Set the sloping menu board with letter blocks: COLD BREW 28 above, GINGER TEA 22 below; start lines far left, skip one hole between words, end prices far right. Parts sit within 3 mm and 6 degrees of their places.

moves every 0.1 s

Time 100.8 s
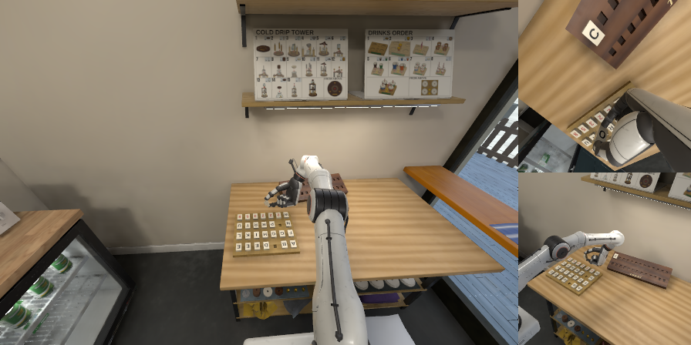C534 R513669430410528468528596507017t521540677i522594679m510564589r486560580l469559572e549593343

R500489519535483517500
R501489520537485515500
R504488521539487511500
R505489521539489508500
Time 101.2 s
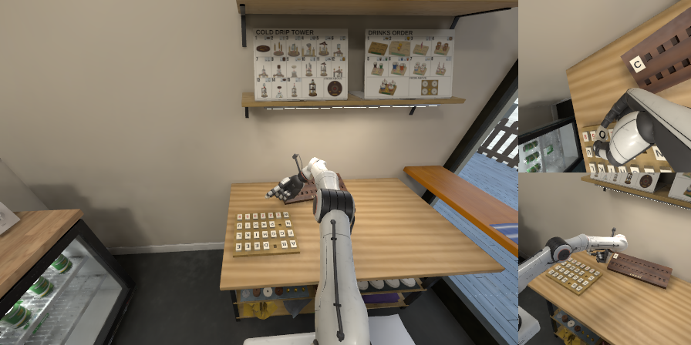C534 R514665438413530460499579561017t521540677i522594679m510564589r486560580l469559572e553592342

R508489521539491504500
R510491522541493500500
R511492522540496497500
R514493522539498493500
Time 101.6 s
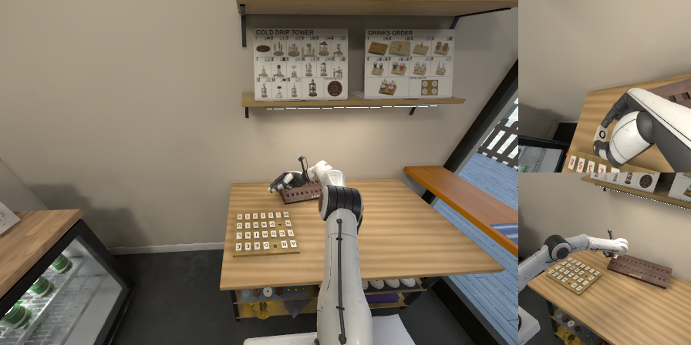C534 R519663449419551473488531594017t521540677i522594679m510564589r486560580l469559572e556587340

R517494522537500489500
R519496522535501485500
R521499521532503481500
R523500521530504478500
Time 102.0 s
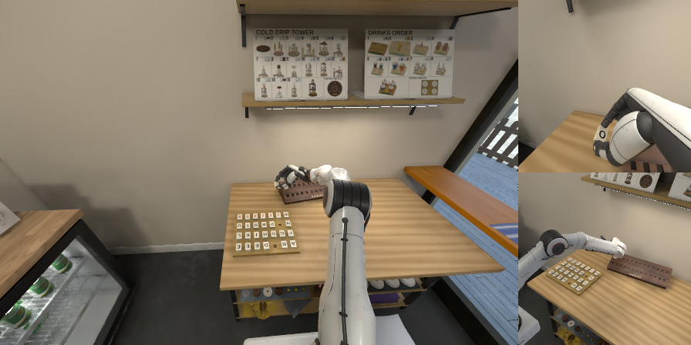C534 R529663461435575506489483598017t521540677i522594679m510564589r486560580l469559572e556579335

R525501519526505476500
R528504517523506473500
R528507514518506472500
R526510511512506473500
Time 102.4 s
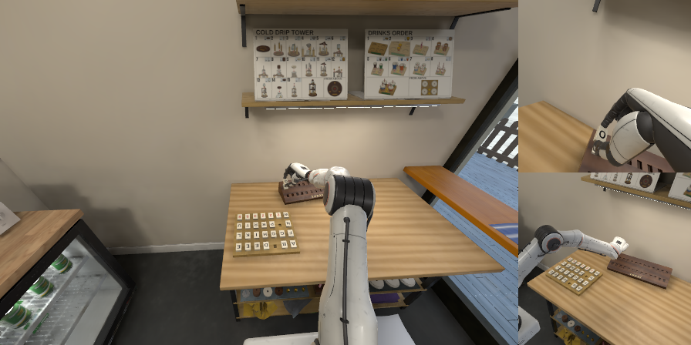C534 R541666469464587533484460590017t521540677i522594679m510564589r486560580l469559572e554573332

R522513507508505477500
R516515504505504483500
R507515503502503491500
R500512504
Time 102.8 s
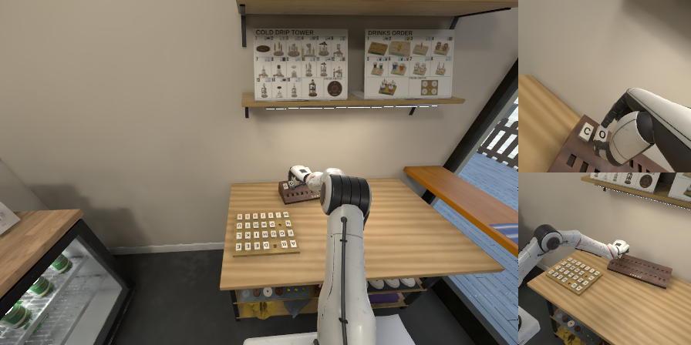C534 R550673473489590541478457588017t521540677i522594679m510564589r486560580l469559572e552573332

R498505502
hold
hold
hold
hold
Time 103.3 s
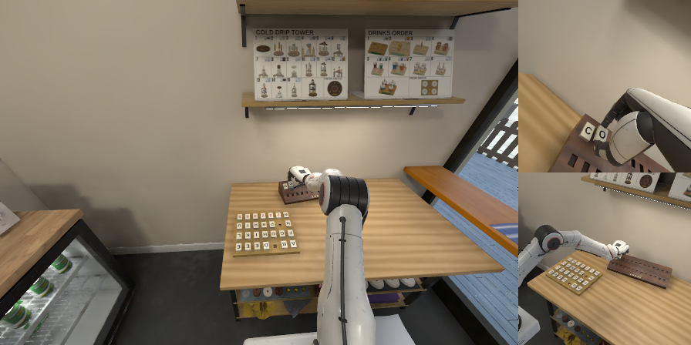C534 R549674473489590542478457588017t521540677i522594679m510564589r486560580l469559572e552574333

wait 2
R500502500500499499500
R500505502
R500507503
R500507502t502513497i501486496r499501499
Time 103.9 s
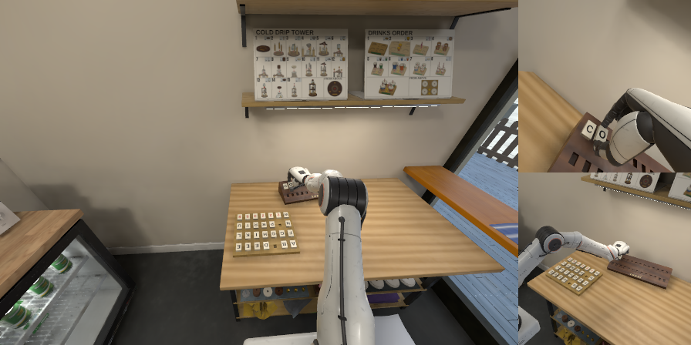C534 R549676474490591541477458588017t521540677i522594679m510564589r486560580l469559572e552576334

R499505502
R499504501
hold
hold
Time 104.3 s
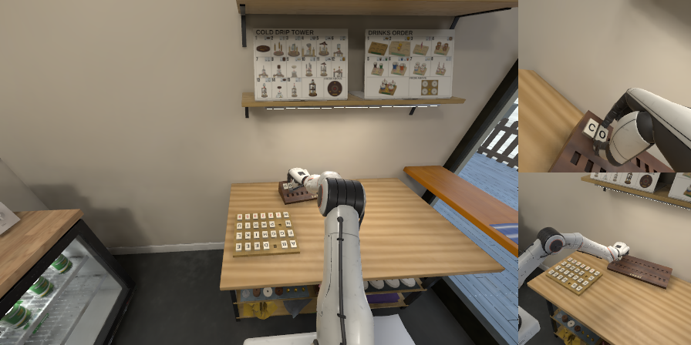C534 R549679475490591541477457588018t522540677i521594678m510564589r485561579l469559572e552578335

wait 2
Rt501507499i501493499
Rt500499500i500499500
Ri500501500
Rt500499500i500501500
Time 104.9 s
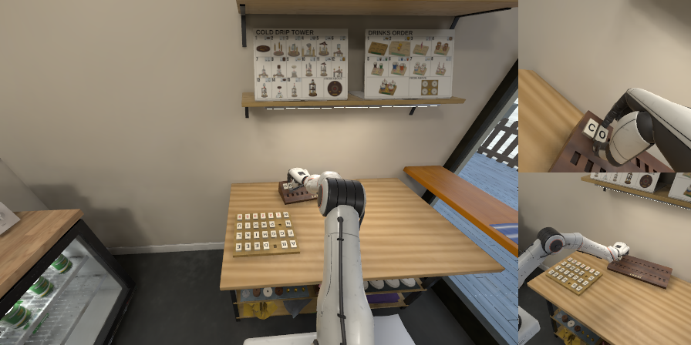C534 R549678475490590541477457587020t521538677i521595679m510564589r485561579l469559572e552577335

Rt500498500i500502500
Rt500497500i500502500
Rt500496500i500503500
R500499500
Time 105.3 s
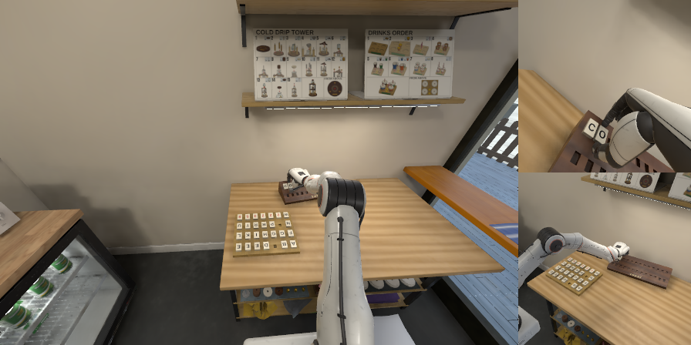C534 R549679475490590541477457588025t521535677i521598679m510564589r485561579l469559572e552577335

Rt500499500
R500499499r501500500l499500500
R500497498
R501492496
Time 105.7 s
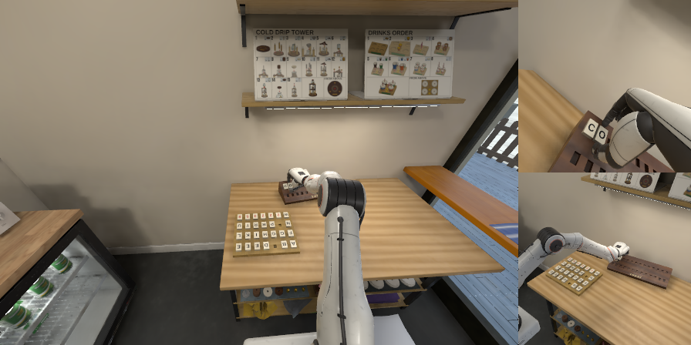C534 R549678475490590541477457588026t521534677i521599679m510564589r486561579l468559572e552577335

R501483493500500501500m500498506r500500504l500500503
R501473490500500502500i500499500m499499508r500498505l501497507
R497471487498499509500m499500508r499497510l503496506
R491477482494497520500m500500503l502498506
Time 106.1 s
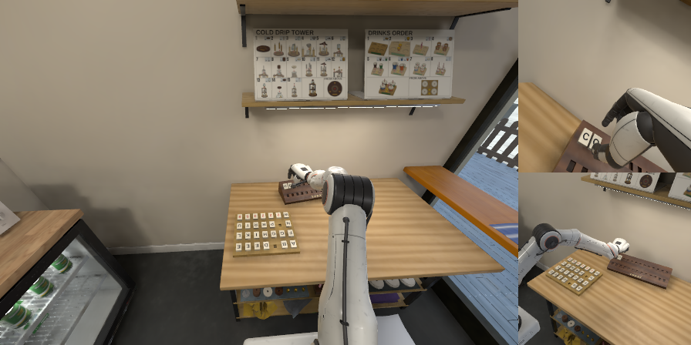C534 R548667471480590540481457588025t521534677i521599679m509563597r486558588l469556579e552571331

R486487479488496529500m500500503r500500505l501501504
R484493477484496533500i500499499m500500503r500500503l500501504
R482497476479496533500m500500503r500500503
R481500477475496531500m500500503
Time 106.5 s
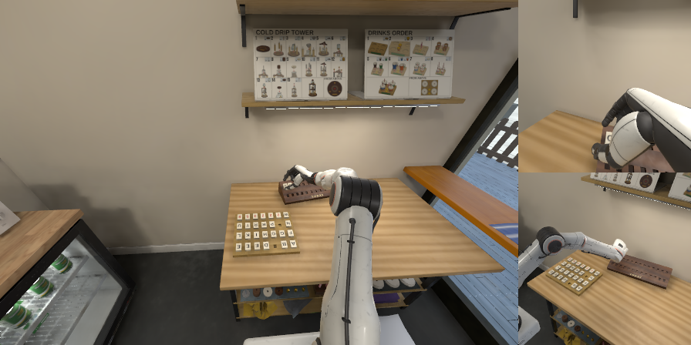C534 R538664460439578516493475597025t521534677i521599678m509562600r486558592l469557583e558573331

R480502478472497528500m500500503r500499502l501499501
R480504477469498525500m500500503
R479505477466499522500m500500503l501499501
R478505478464500518500m500500503
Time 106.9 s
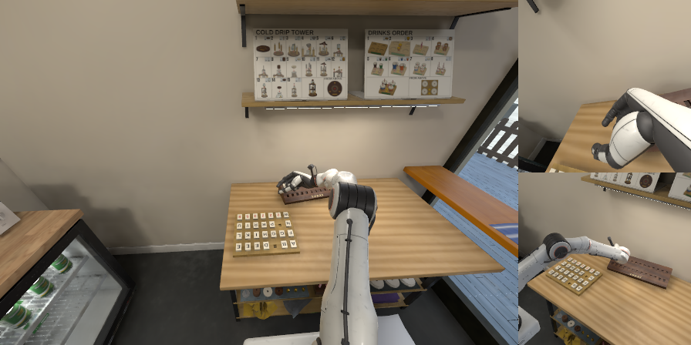C534 R528664448415551484494521598025t521534677i521599678m509562604r486557594l470555584e560582336

R477505477462501514500
R477506476460503510500
R477506475459504506500
R477506475459505502500
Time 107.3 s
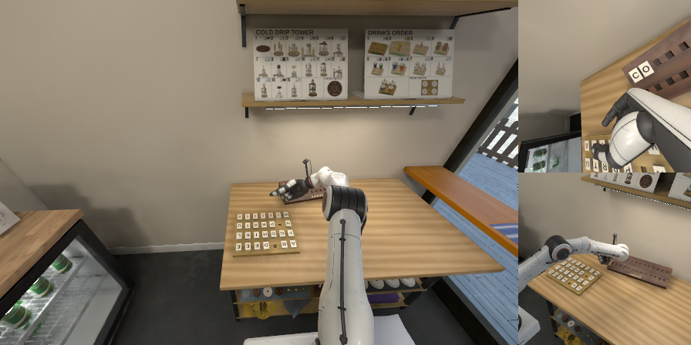C534 R519665438409526468493566575025t521534677i521599678m509562605r486557594l470555585e558587339

R477505475460507497500
R477505474461508494500
R477504474462510491500
R478504474463511487500
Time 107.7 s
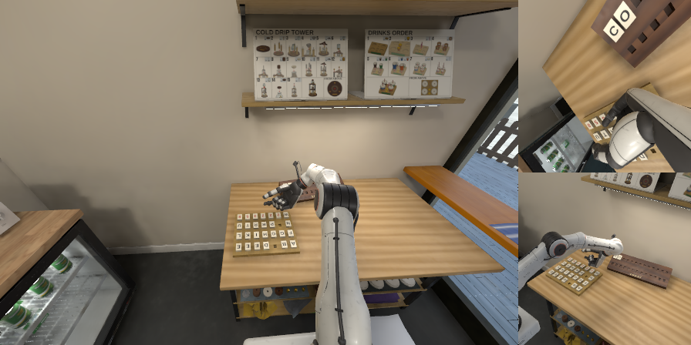C534 R508667426405515473510598517025t521534677i521599678m509562605r486557594l470555585e552585339

R479502475465512485500
R478502475467513482500
R478501474469514480500
R478501475471515478500
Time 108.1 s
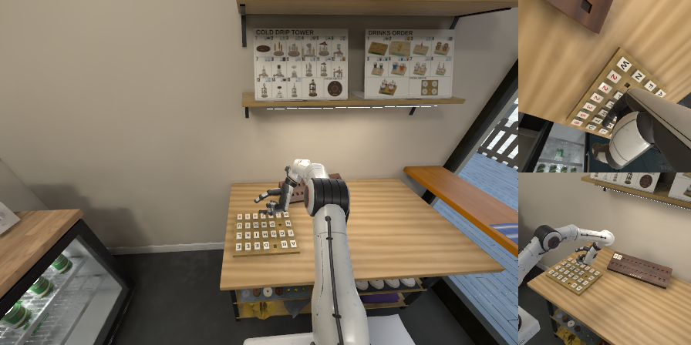C534 R500669417406531485534588466025t521534677i521599678m509562605r486557594l470555585e544578337

R478501476473516476500
R477501476476516475500
R478501477479517474500
R477502477480518472500
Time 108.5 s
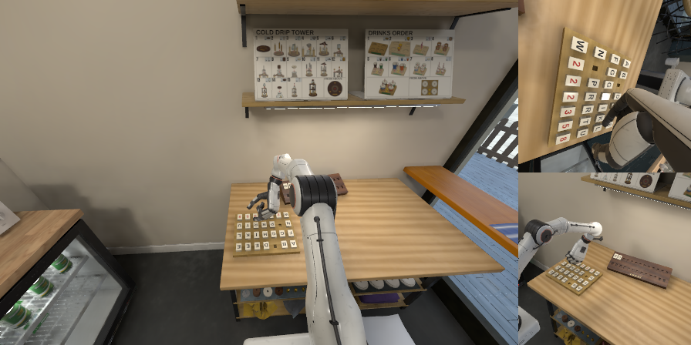C534 R491671408421562494547553429025t521534677i521599678m509562605r486557594l470555585e533574334

R476503478482519471500
R476503479485519471500
R476504479488520471500
R476506478490521469500
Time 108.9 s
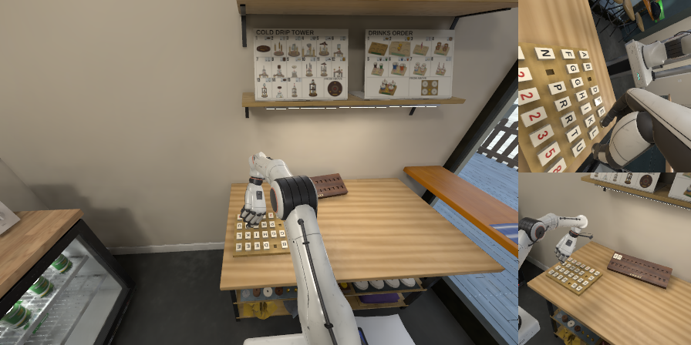C534 R483674399455589499536517408025t521534677i521599678m509562605r486557594l470555585e521574333

R477508480492520470500
R478510482494519472500
R481515484496517476500
R486519488498513482500
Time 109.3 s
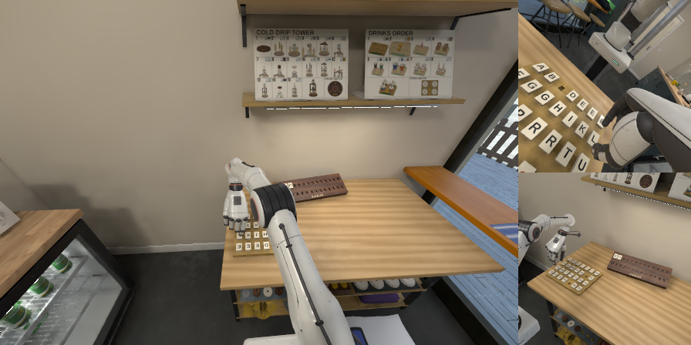C534 R477679392491600499515500401025t521534677i521599678m509562605r486557594l470555585e509581334

R493519493499507490500
R498516496500503497500
R500510498
R501504499
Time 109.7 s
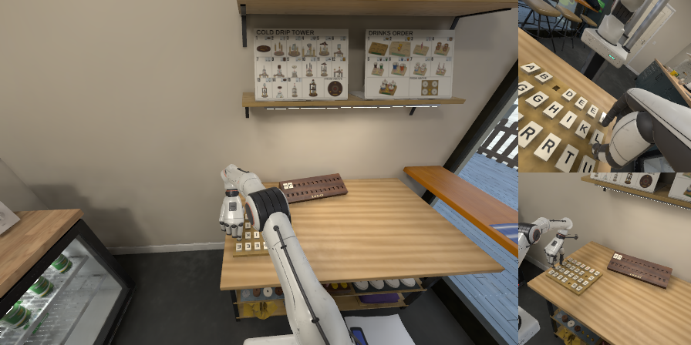C534 R475686390501600498508498400025t521534677i521599678m509562605r486557594l470555585e506586335

hold
hold
hold
R501500499
R501500500
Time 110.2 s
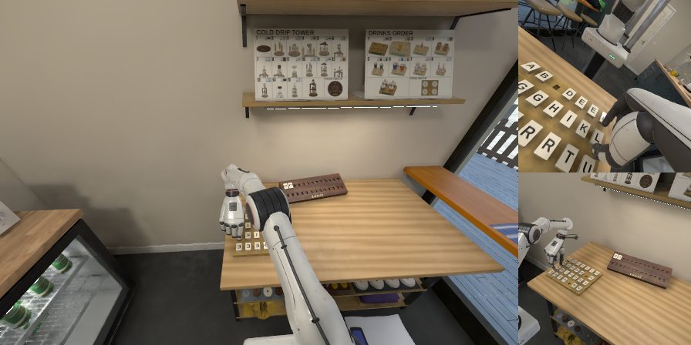C534 R475687390500600498508498400025t521534677i521599678m509562605r486557594l470555585e506586335

R502501502
R502501502
R501501500
R501503499
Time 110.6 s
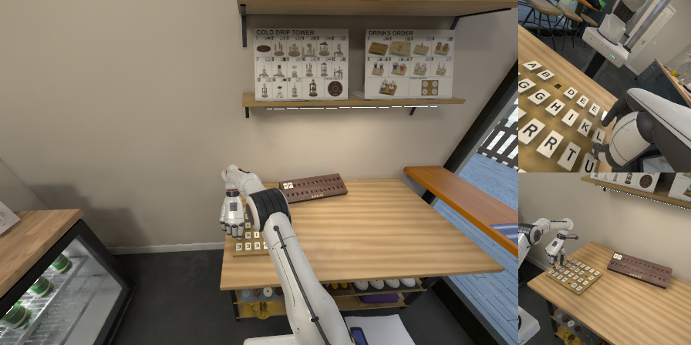C534 R475687391500600498508498400025t521534677i521599678m509562605r486557594l470555585e506587336

R501508499
R501510499
R501509499
R501506500
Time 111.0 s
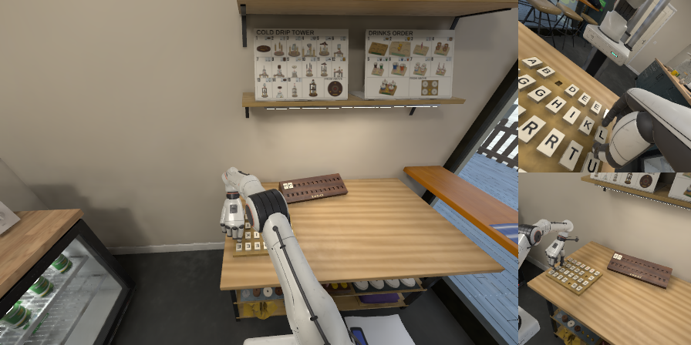C534 R475691391500600498508498400023t522536677i521599678m509562605r486557594l470555585e505589336

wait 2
Rt499496500
hold
Rt499504500i500495500
R502502499t500509500i501490500
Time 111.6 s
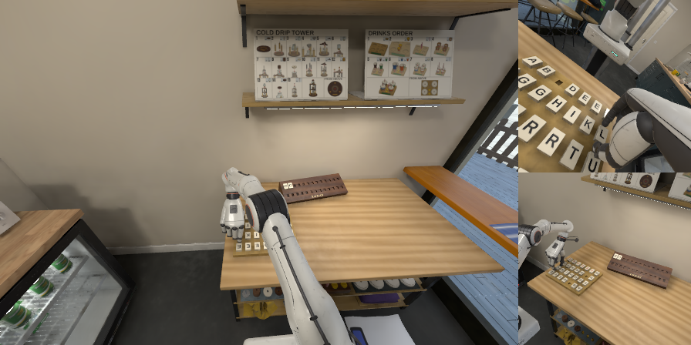C534 R475691392500600499508499400020t521538676i521598678m509562605r486557594l470555585e505589337

Rt500505500i501492500
Ri501496499m499500499r500500499l500500499
Rt501508498i501492498m500500496r500500496l500500497
Rt501511497i501489497m500499495l501500496
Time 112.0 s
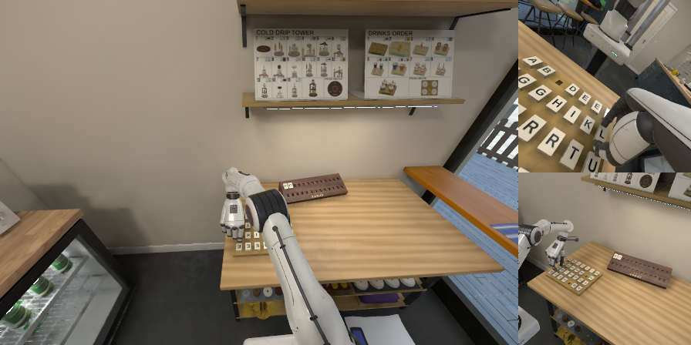C534 R475691392500600499508499400017t521540676i522595678m509562603r486557591l470555582e505589337

R501501499m500500495r500500496l501501496
R501500499t501512497i501487497m500500495r500500496l501501496
R501496499m500500496r500500496l501501496
R501491499m500500496r500501496
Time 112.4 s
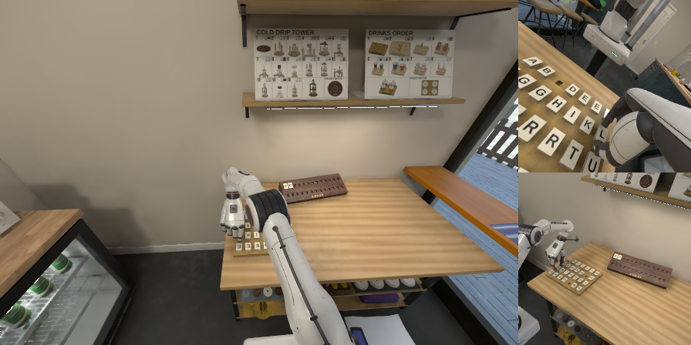C534 R475691391500600498508498400016t521540676i521594678m509562597r486557587l470556578e505589336

R502481499500499501500m500500496r500501496l500501497
R503472500500498502500m500500496r500501496l500501497
R508469504500494508500m500500496r500501496l500501497
R517475510501488518500
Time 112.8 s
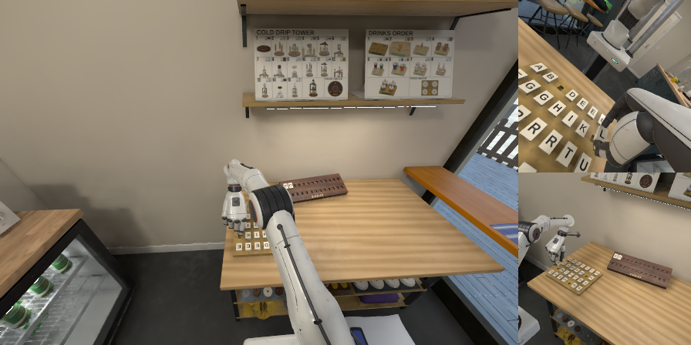C534 R477680393491600499515500401016t521540676i521594678m509562592r486558581l470558574e508583335

R524482515503483526500m500501497r499502498l500501498
R526487518505480529500
R526490519507478529500i502488497m500502498r499502499l500501499
R526493519509478529500
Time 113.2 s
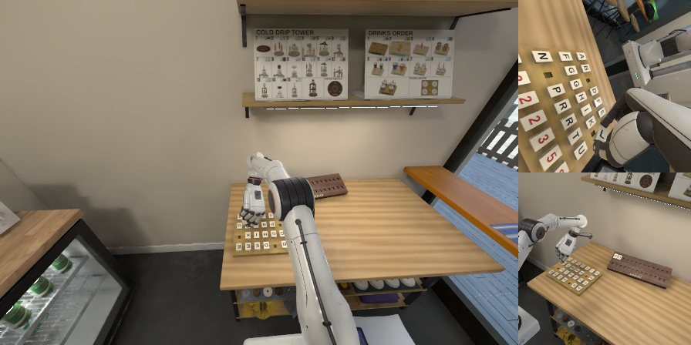C534 R485674401449586497541520411017t521540676i521594678m509564589r486560580l469559572e520576334

R526495519512479528500
R526496520514480528500
R525496520516480527500
R524497521519481526500
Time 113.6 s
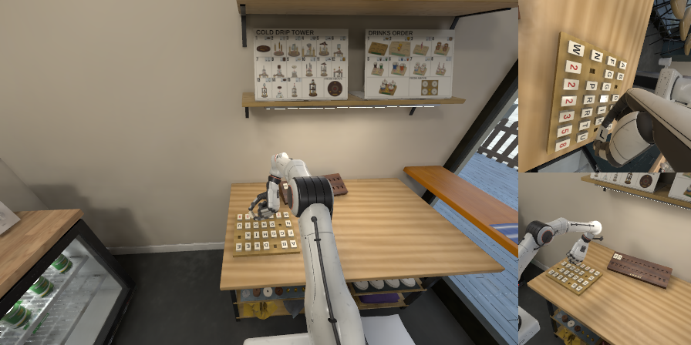C534 R494671410419558491549557434017t521540676i521594678m509564588r486560580l469559572e532576336

R523497521521482525500
R524497521523482523500
R524497522526482522500
R523497523528483521500
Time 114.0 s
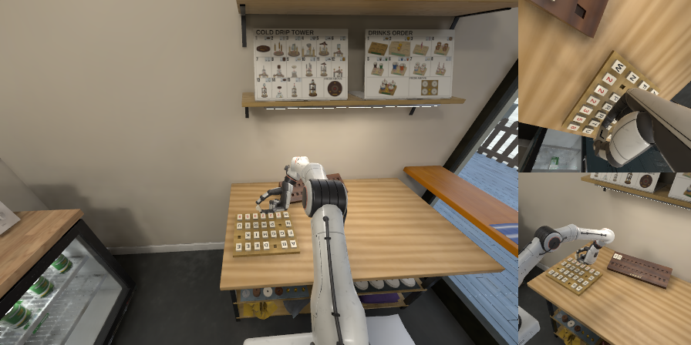C534 R502669418408534482538587467017t521540676i521594678m509564588r486560580l469559572e543580338

R523497523530484519500
R523496524532486516500
R523495525534487514500
R523495525536487512500
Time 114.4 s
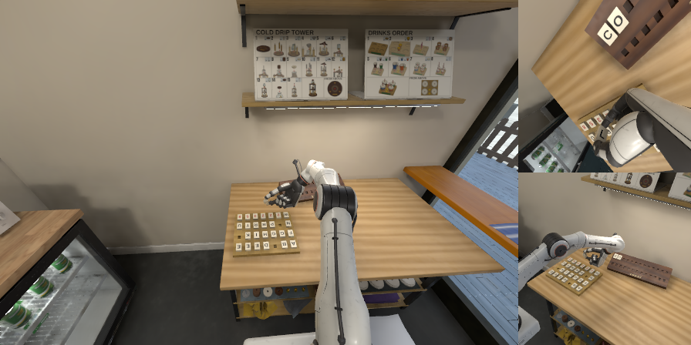C534 R512667428407520470514597518017t521540676i521594678m509564588r486560580l469559572e552586340

R524495525538488509500
R524494524538491506500
R524493524539492502500
R524492524540493498500
